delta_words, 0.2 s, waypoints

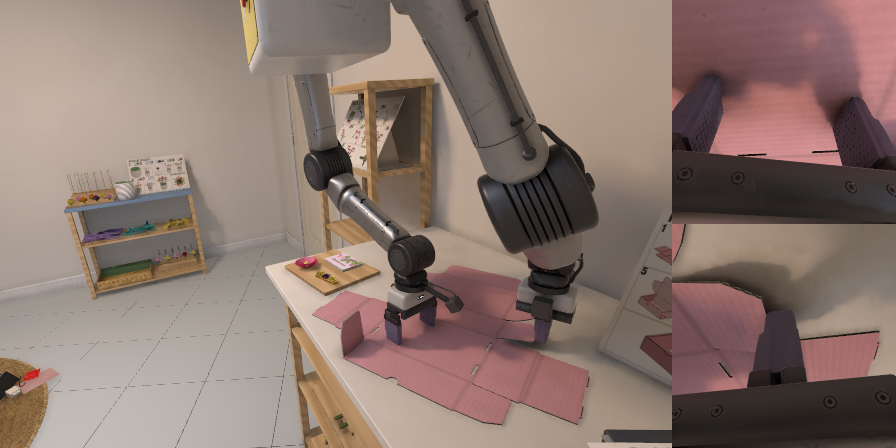R 385 462 622, 1 100 0, 78 -1 -63, 0. L 135 478 688, 0 100 0, -81 0 -58, 94. Base. Camera 1293, -2 31 95, 100 7 0

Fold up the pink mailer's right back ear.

R left 15 up 26 away 12 tipaway 0 open 1 L down 8 tipaway 0 open 1 B500500500
